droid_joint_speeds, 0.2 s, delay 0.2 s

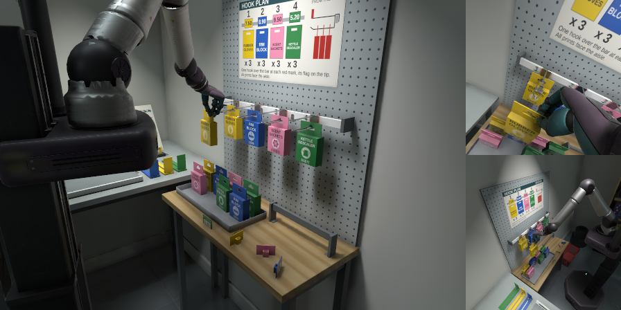R joints -45 43 16 97 82 -28 -48, 431 483 389, 4 26 -96, 97 21 10, 0, tips 15 41 124, 24 53 125, 5 52 125, -10 43 56, -22 42 51. Torso joints 914. Base. Camera 84 -667 606, 34 89 -31, 93 -35 0

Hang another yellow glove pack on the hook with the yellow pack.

[0.00, 0.01, 0.00, -0.02, 0.02, 0.00, -0.02, 1.00, 0.000, 0.000, 0.000, 0.000, 0.000, 0.000, 0.000, 0.000, 0.000, 0.000, 0.000, 0.000, 0.000, 0.000, 0.000, 0.000, 0.000, 0.000, 0.00]
